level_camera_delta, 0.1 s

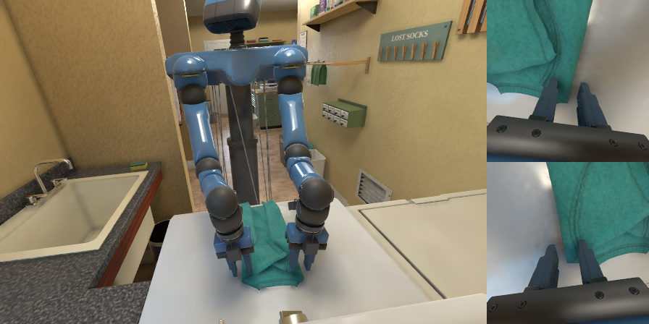R -41 515 444, 14 99 1, 99 -14 2, 31. L 118 513 449, -14 99 -1, 99 14 5, 31. Base. Camera 1478, -3 40 91, 100 7 0

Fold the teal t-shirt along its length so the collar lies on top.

R500508500500500500500 L500509500500500500500 B500500500
